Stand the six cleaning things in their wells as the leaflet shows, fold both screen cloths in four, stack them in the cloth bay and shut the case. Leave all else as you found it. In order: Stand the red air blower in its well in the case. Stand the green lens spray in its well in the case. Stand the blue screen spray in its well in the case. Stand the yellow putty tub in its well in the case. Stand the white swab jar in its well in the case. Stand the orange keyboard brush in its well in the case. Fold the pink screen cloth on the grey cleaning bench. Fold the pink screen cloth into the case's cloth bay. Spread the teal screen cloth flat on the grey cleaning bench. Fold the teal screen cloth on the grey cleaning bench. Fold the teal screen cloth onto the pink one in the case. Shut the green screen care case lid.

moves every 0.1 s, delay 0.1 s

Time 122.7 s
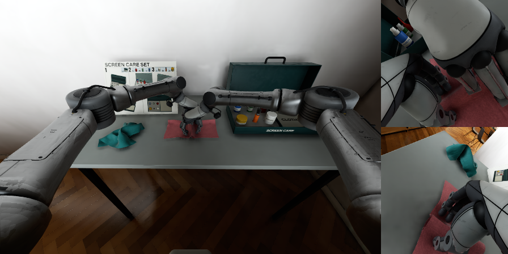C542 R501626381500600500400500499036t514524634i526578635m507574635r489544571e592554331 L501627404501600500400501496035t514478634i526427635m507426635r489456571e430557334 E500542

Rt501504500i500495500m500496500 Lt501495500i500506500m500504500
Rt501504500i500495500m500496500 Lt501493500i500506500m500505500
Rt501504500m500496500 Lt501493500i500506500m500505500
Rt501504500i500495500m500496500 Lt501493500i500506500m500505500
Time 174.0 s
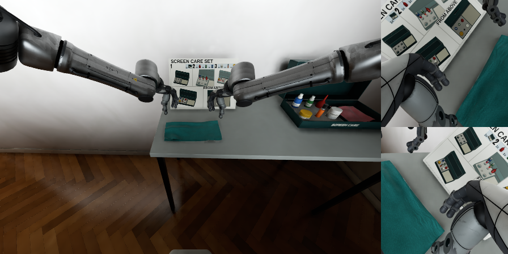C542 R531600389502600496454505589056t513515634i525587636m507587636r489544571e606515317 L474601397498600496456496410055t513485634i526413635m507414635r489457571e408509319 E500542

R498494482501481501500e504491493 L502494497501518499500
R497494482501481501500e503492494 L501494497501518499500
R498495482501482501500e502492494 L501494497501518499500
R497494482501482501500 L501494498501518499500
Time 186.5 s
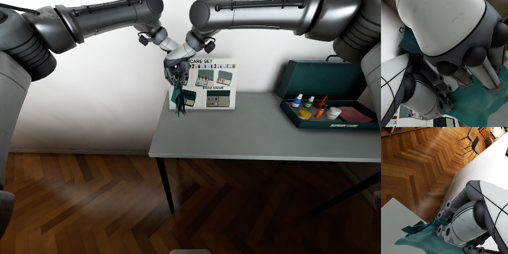C542 R487561380500599514400500500000t517540634i526554636m508556636r489546561e583506323 L488561401500599513400501496000t517460634i527447635m507446635r489453560e414516324 E500542

Rt505540479 Lt505460479 B504474500
Rt505540479 Lt505460479 B504469500
Rt505540479 Lt505460479 B505464500
Rt505540479 Lt505460479 B506459500
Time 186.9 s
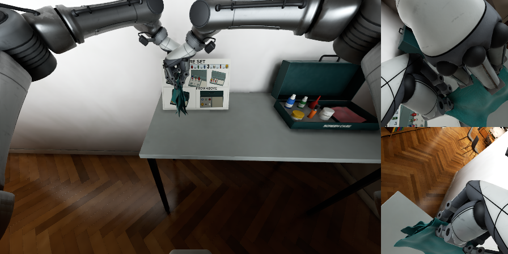C542 R487561380500599514400500500000t517540634i526554636m508556636r489546561e582506323 L488561401500599513400501496000t517460634i527447635m507446635r489453560e413516324 E500542

R502499498t505540479 Lt505460479 B506455500
Rt505540479 Lt505460479 B506451499
Rt505540479 Lt505460479 B507446499
Rt505540479 Lt505460479 B508442500
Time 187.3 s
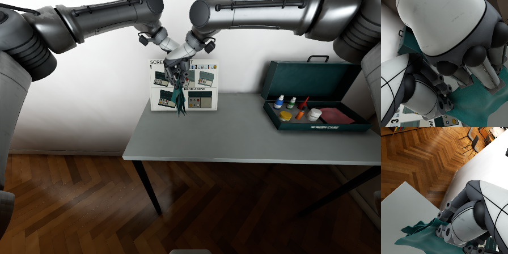C542 R487561380500599514400500500000t517540634i526554636m508556636r489546561e581506323 L488561401500599513400501496000t517460634i527447635m507446635r489453560e412516324 E500542

Rt505540479 Lt505460479 B509439500
Rt505540479 Lt505460479 B509436500
Rt505540479 Lt505460479 B509433499
Rt505540479 Lt505460479 B509430500
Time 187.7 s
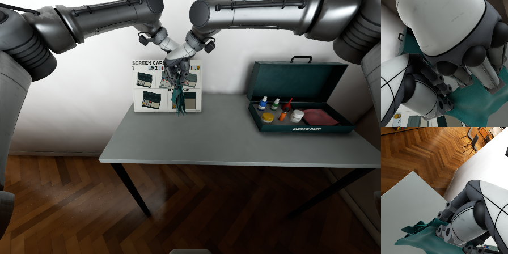C542 R487561380500599514400500500000t517540634i526554636m508556636r489546561e580506323 L488561401500599513400501496000t517460634i527447635m507446635r489453560e411516324 E500542

Rt505540479 Lt505460479 B510428500
Rt505540479 Lt505460479 B510426500
Rt505540479 Lt505460479 B510424499
Rt505540479 Lt505460479 B510423499
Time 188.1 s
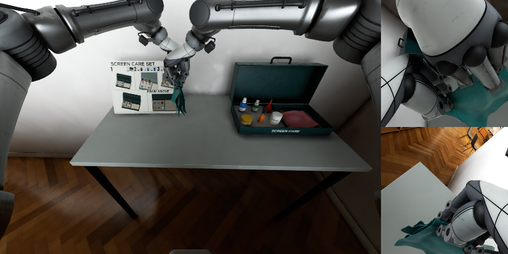C542 R487560380500599514400500500000t517540634i526554636m508556636r489546561e579506323 L488561401500599513400500496000t517460634i527447635m507446635r489453560e410516324 E500542

Rt505540479 Lt505460479 B511422500
Rt505540479 Lt505460479 B511423500
Rt505540479 Lt505460479 B511422500
Rt505540479 Lt505460479 B511423499
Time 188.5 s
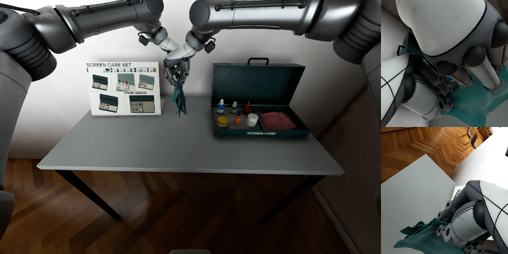C542 R487560380500599514400500500000t517540634i526554636m508556636r489546561e579506323 L488561401500599513400500496000t517460634i527447635m507446635r489453560e410516324 E500542

Rt505540479 Lt505460479 B511423499
Rt505540479 Lt505460479 B510425499
Rt505540479 Lt505460479 B510426500
Rt505540479 Lt505460479 B510428500
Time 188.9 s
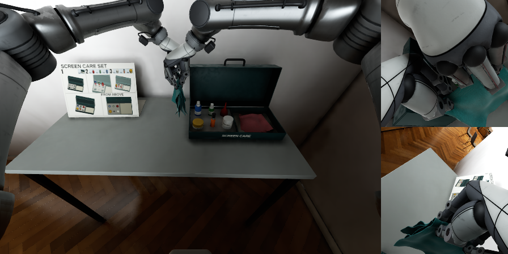C542 R487561380500599514400500500000t517540634i526554636m508556636r489546561e579506323 L488561401500599513400500496000t517460634i527447635m507446635r489453560e410516323 E500542

Rt505540479 Lt505460479 B510430500
Rt505540479 Lt505460479 B509433500
Rt505540479 Lt505460479 B508436500
Rt505540479 Lt505460479 B508439500
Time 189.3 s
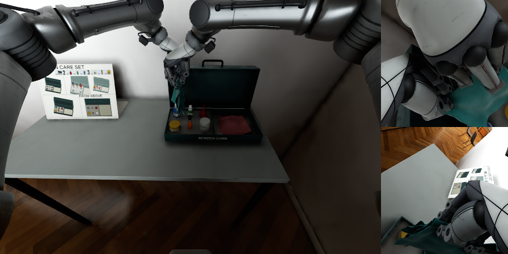C542 R487561380500599514400500500000t517540634i526554636m508556636r489546561e579506323 L488561401500599513400500496000t517460634i527447635m507446635r489453560e410516324 E500542

Rt505540479 Lt505460479 B508442499
Rt505540479 Lt505460479 B508446499
Rt505540479 Lt505460479 B507450500
Rt505540479 Lt505460479 B506455500
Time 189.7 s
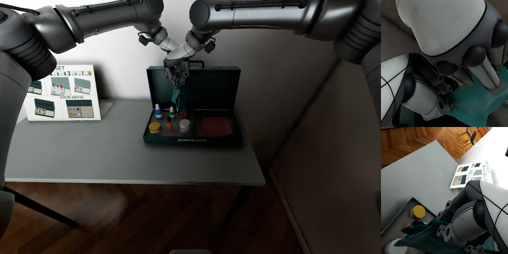C542 R487560380500599514400500500000t517540634i526554636m508556636r489546561e580506323 L488561401500599513400500496000t517460634i527447635m507446635r489453560e411516324 E500542

Rt505540479 Lt505460479 B505459500
Rt505540479 Lt505460479 B505464500
Rt505540479 Lt505460479 B504469500
Rt505540479 Lt505460479 B504474500
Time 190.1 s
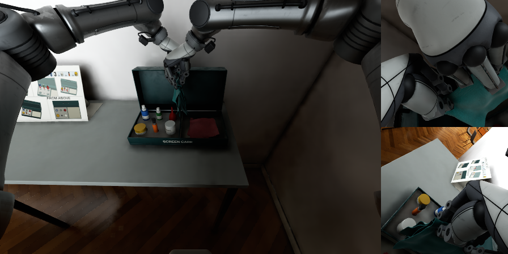C542 R487560380500599514400500500000t517540634i526554636m508556636r489546561e581506323 L488561401500599513400500496000t517460634i527447635m507446635r489453560e412516324 E500542

Rt505540479 Lt505460479 B503479500
Rt505540479 Lt505460479 B502485500
Rt505540479 Lt505460479 B501490500
Rt505540479 Lt505460479
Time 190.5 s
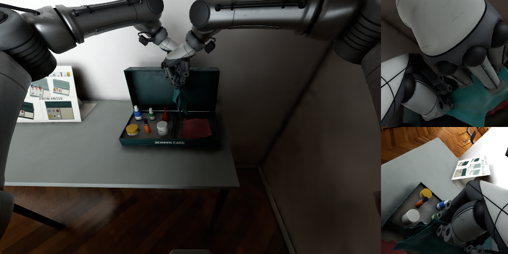C542 R487561380500599514400500500000t517540634i526554636m508556636r489546561e582506323 L488561401500599513400500496000t517460634i527447635m507446635r489453560e413516324 E500542

Rt505540479 Lt505460479
Rt505540479 Lt505460479
Rt505540479 Lt505460479
Rt505540479 Lt505460479
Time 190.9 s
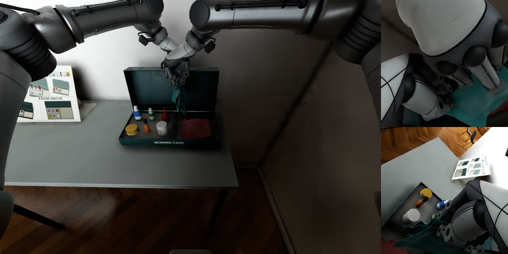C542 R487560380500599514400500500000t517540634i526554636m508556636r489546561e583506323 L488561401500599513400500496000t517460634i527447635m507446635r489453560e414516324 E500542

Rt505540479 Lt505460479
Rt505540479 Lt505460479
Rt505540479 Lt505460479
Rt505540479 Lt505460479
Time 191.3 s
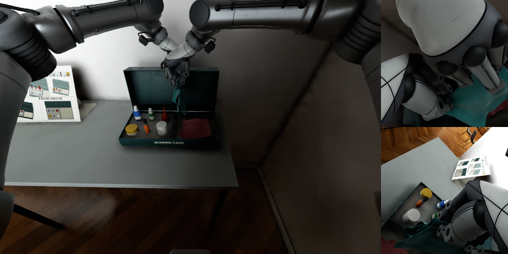C542 R487560380500599514400500500000t517540634i526554636m508556636r489546561e583506323 L488561401500599513400500496000t517460634i527447635m507446635r489453560e414516324 E500542

Rt505540479 Lt505460479
Rt505540479 Lt505460479
Rt505540479 L500499498500500500500t505460479
Rt505540479 Lt505460479
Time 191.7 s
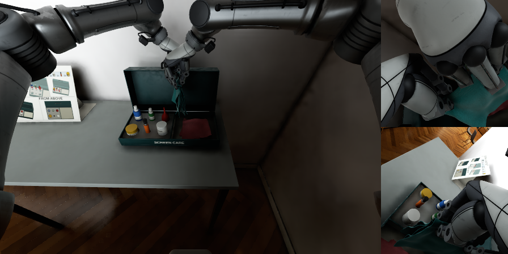C542 R487561380500599514400500500000t517540634i526554636m508556636r489546561e583506323 L488561401500599513400500496000t517460634i527447635m507446635r489453560e414516324 E500542

Rt505540479 L500499499t505460479
Rt505540479 Lt505460479
Rt505540479 Lt505460479
Rt505540479 Lt505460479
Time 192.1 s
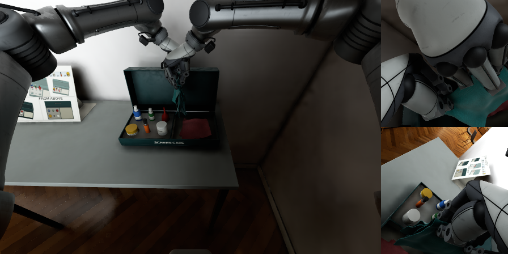C542 R487561379500599514400500500000t517540634i526554636m508556636r489546561e583506323 L488561401500599513400501496000t517460634i527447635m507446635r489453560e414516324 E500542

Rt505540479 Lt505460479
Rt505540479 Lt505460479
Rt505540479 Lt505460479
Rt505540479 Lt505460479
Rt505540479 Lt505460479
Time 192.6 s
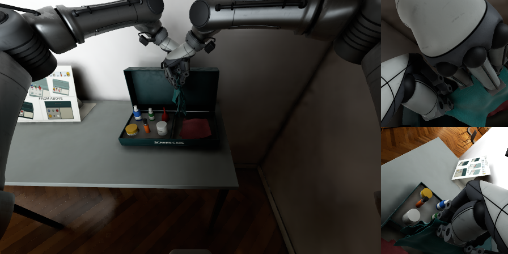C542 R487561379500599514400500500000t517540634i526554636m508556636r489546561e583506323 L488561401500599513400501496000t517460634i527447635m507446635r489453560e414516324 E500542

Rt505540479 Lt505460479
R500503498t505540479 L499502499t505460479
R500514497t505540479 L498513498501501500500t505460479
R499528496500501500500t505540479 L497527497501503500500t505460479
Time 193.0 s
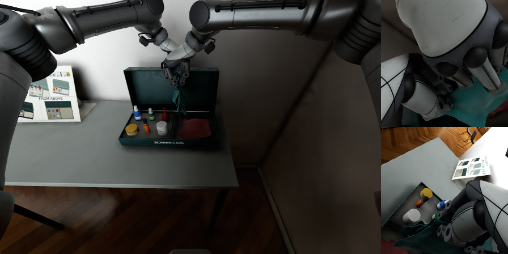C542 R487561379500599514400500500000t517540634i526554636m508556636r489546561e583506323 L488562401500599513400501496000t517460634i527447635m507446635r489453560e414516324 E500542

R498541494500502500500t505540479e500514506 L496540496501504500500t505460479e494520505
R495548494t505540479e496515508 L494547497501504500500t505460479
R491551495500501500500t505540479e491518510 L489549497t505460479
R489550496t505540479 L488548498501501501500t505460479
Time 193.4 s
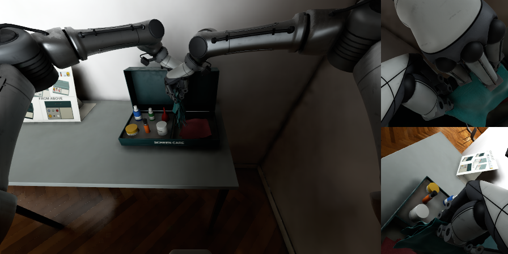C542 R486578378500599514400500502000t517540634i526554636m508557636r489546561e583511325 L486579399501599514400500501000t517460634i527447635m507446635r489453560e410523325 E500542

R495548497500500502500t505540479 L494547500500500502500t505460479
R507545497500500503500t505540479 L507544500500500503500t505460479
R527538497501500506500t505540479e525525500 L526537499501500506500t505460479e527514513
R542531496501500508500t505540479e540525494 L540529498502500508500t505460479e540508514
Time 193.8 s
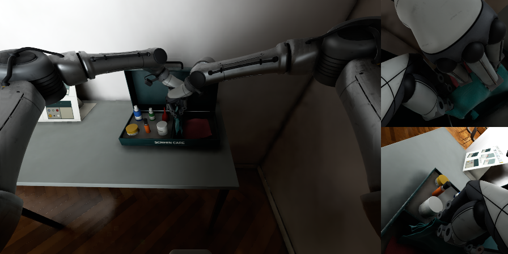C542 R486597378498599514400498502000t517540634i526554636m508556636r489546561e583520329 L487598399498599513400498502000t517460634i527447635m507446635r489453560e410532327 E500542

R549526495500501509500t505540479e547529490 L548525498502500508500t505460479e548507514
R549526496500501508500t505540479e546534488 L548525498501500508500t505460479e552511513
R546528497500500506500t505540479e542536487 L545526499501500507500t505460479e553513510
R543529496500500504500t505540479e537535486 L541526499501500505500t505460479e549517507
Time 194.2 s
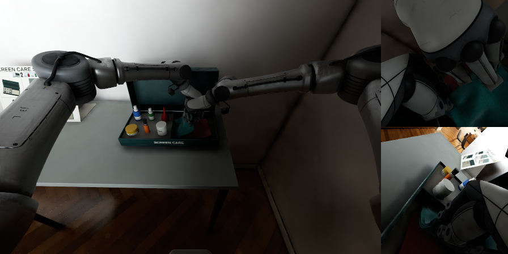C542 R503608377486598514401486502000t517540634i526554636m508557636r489546561e600529325 L504609399486598513401486502000t517460634i527447635m507446635r489453560e425535332 E500542

R536525496500500503500t505540479e528528488 L535522499t505460479e540518504
R527518496t505540479 L525516499t505460479
R514509497t505540479 L512507499t505460479
Rt505540479 Lt505460479
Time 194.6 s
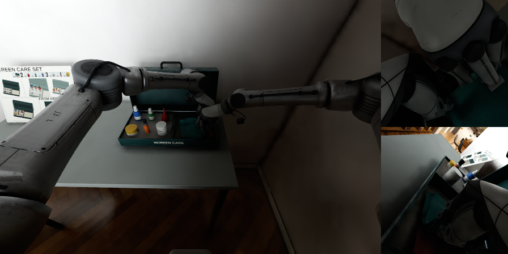C542 R517617377482597515402482502000t517540634i526554636m508557636r489546561e612540320 L517618398483598513402483502000t517460634i527447635m507446635r489453560e441540334 E500542

R499500498t505540479 Lt505460479
Rt505540479 Lt505460479
Rt505540479 Lt505460479
Rt505539480i492479490m497480488 Lt505461480
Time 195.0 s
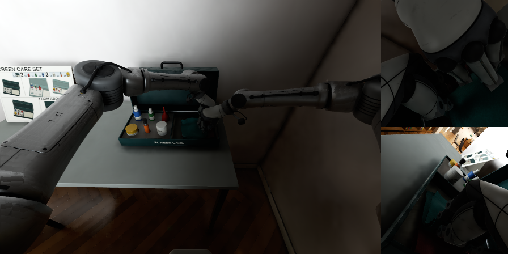C542 R517618377483597514402482502000t517540634i526554636m508557636r489546561e613540319 L518618398483598514401483502000t517460634i527447635m507446635r489453560e442541334 E500542

R499499498500500498500t503529487i496487494m498488492r500500502 L498497501501500499500t503471487i495511495m498511493r500501502
R498497498500500496500t499504497i499509501m499507498r500499506 L496496501501500496500t499496497i499492500m500492498r500501505
R497495498500500494500t497484500i499522500m500519499r500497508 L495494500500500494500t497515500i500480501m501478500r500504508
R496494498500500493500t497480500i499522500m500522500r500497508 L495492499500500493500t497521501i499478500m502477501r500503507
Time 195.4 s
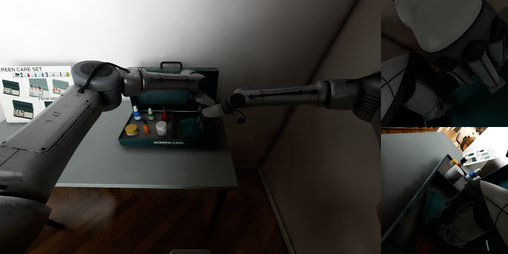C542 R517617377486598514401485502002t517542633i527558636m507561634r489545565e612539320 L518617399487598514401486501000t517458633i527441636m504442634r489454564e440541334 E500542

R495492499500501493500t497480501i499519499m500517501r500499505 L495491499500500494500t497520501i499481499m502481501r500501506
R494490499500501493500t499492500i499509499m500507500 L494489499500500494500t499508500i499491499m501492500
R492489499500500494500m500501500 L491489499500500494500
R490488499500500495500i499500500 L489488499500501495500
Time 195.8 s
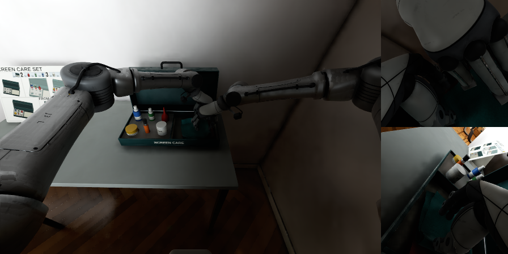C542 R516614377496599514400495502043t514521634i526580635m507581635r489543571e608532321 L516614399495599514400495502043t514479634i526420635m507420635r489456571e435542334 E500542

R489490499t500501500 L489489499500500496500m500501500
R491491499500500498500 L492491498
R495494499500500498500 L495494498500500499500
hold
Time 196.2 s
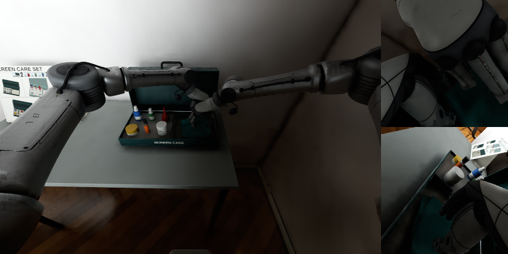C542 R513610377500599514400499502042t514522634i525580635m507580635r489543571e604528323 L513610399500599514400500502042t514479634i526420635m507420635r489456571e429541333 E500542

Ri501500500
hold
R499501498 L499500499
R495508498e493505505 L495508499e501507500
R491517499e489509508 L491517499e500511500
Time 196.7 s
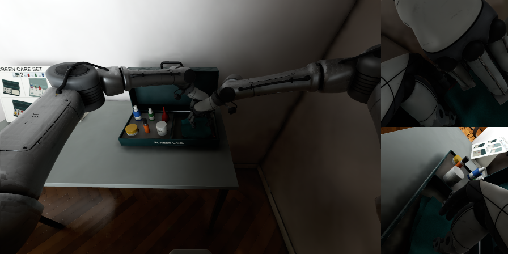C542 R512610377500599514400500502042t514522634i526580635m507580635r489543571e603527323 L513610399500599514400500502042t514479634i526420635m507421635r489456571e428541333 E500542

R492523499e489514509 L491523499e500515501
R496522499e493515507 L495522499e503516500
R499504499e498506502 L500504499
R501481498e502495498 L501480498
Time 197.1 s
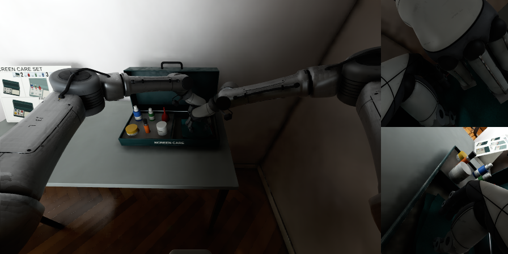C542 R510619377501599514400500502042t514522634i526580635m507580635r489543571e600531325 L510619399500599514400500502042t514479634i526420635m507421635r489456571e427545333 E500542

R501460498e504483494 L501459498
R501451497500501500500e504480493 L499451496500499500500
R503455498499505500500e505479491 L492456493499494499500
R506467498498511500500e505478490 L484467489498488499500
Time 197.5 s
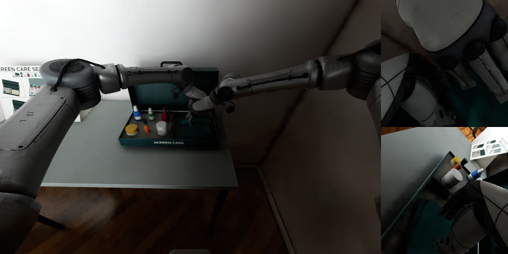C542 R510606377500599514400500503042t514522634i526580635m507580635r489543571e601524323 L510606399500599514400500502042t514479634i526420635m507421635r489456571e426538332 E500542

R507480498498515500500e503479491 L478479486498484500500
R508488497498516500500e501480492 L476487484498482500500
R509492496498516501500e500482492 L476492484498482500500
R509493496498516501500 L476494484497482499500
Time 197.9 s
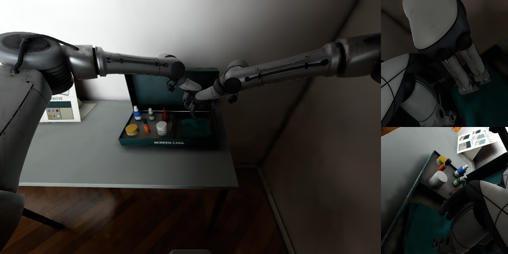C542 R513596376502599511402500521042t514522634i526580635m507580635r489543571e603514318 L503596394498599512402500481042t514479634i526420635m507421635r489456571e416524327 E500542

R508494497498516501500 L477494484497482499500
R509493498498516500500 L476493484498482499500
R509493497498516501500 L476493484498483499500
R509494496498516501500 L476493483498483499500e490475484
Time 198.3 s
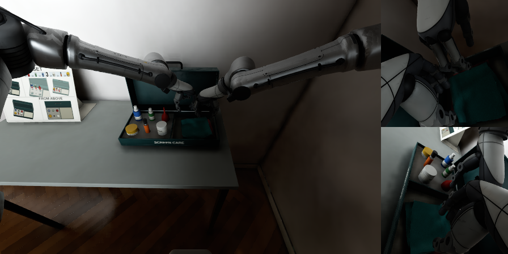C542 R517594376503600507410500543042t514522634i526580635m507580635r489543571e604507315 L493594387497600508410500456042t514479634i526420635m507421635r489456571e409511320 E500542

R509494497498516501500 L477494483497482499500
R509493497498517501500 L477494483497482499500
R509494497499517502500e507501495 L476495484498482499500
R509494497499516502500e506501495 L476494484498482498500
